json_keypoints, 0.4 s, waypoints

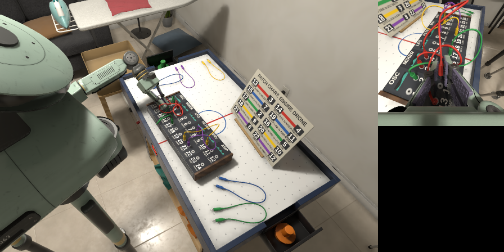R 609 130 864, 0 -81 -58, -100 0 0, 11. Base. Camera 103 -459 1660, 47 41 -78, 66 -75 0
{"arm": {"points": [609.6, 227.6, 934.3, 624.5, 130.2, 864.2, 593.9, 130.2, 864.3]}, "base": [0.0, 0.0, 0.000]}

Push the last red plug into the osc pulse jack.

{"arm": {"points": [609.7, 227.3, 928.4, 622.7, 130.1, 857.9, 595.6, 130.2, 858.0]}, "base": [0.0, -0.1, 0.000]}
